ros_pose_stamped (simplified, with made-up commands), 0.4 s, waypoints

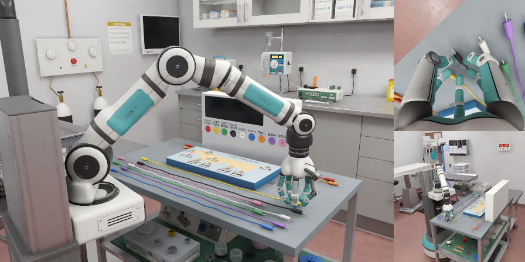R 594 -307 42, 0 -1 -100, -21 98 -1, 34, tips 0 -26 147, 24 -7 147, 15 20 147, -15 20 147, -24 -7 147. Base. Camera -259 -909 537, 59 77 -26, 79 -61 -2
pose: {position: {x: 0.5941, y: -0.3068, z: 0.0418}, orientation: {x: -0.108, y: 0.994, z: -0.003, w: 0.000}}
gripper: {position: 0.0343}
thumb: {thumb_x: 0.0000, thumb_y: -0.0256, thumb_z: 0.1468}
index: {index_x: 0.0238, index_y: -0.0074, index_z: 0.1468}
middle: {middle_x: 0.0149, middle_y: 0.0200, middle_z: 0.1469}
ring: {ring_x: -0.0145, ring_y: 0.0203, ring_z: 0.1469}
little: {little_x: -0.0238, little_y: -0.0074, little_z: 0.1468}
base: {forward: 0.0000, left: 0.0000, turn_left: 0.000}

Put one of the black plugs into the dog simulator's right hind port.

pose: {position: {x: 0.5917, y: -0.3159, z: 0.0179}, orientation: {x: -0.105, y: 0.994, z: -0.004, w: 0.001}}
gripper: {position: 0.0261}
thumb: {thumb_x: 0.0000, thumb_y: -0.0206, thumb_z: 0.1468}
index: {index_x: 0.0188, index_y: -0.0064, index_z: 0.1468}
middle: {middle_x: 0.0109, middle_y: 0.0160, middle_z: 0.1469}
ring: {ring_x: -0.0115, ring_y: 0.0153, ring_z: 0.1469}
little: {little_x: -0.0188, little_y: -0.0064, little_z: 0.1468}
base: {forward: -0.0007, left: -0.0001, turn_left: 0.000}
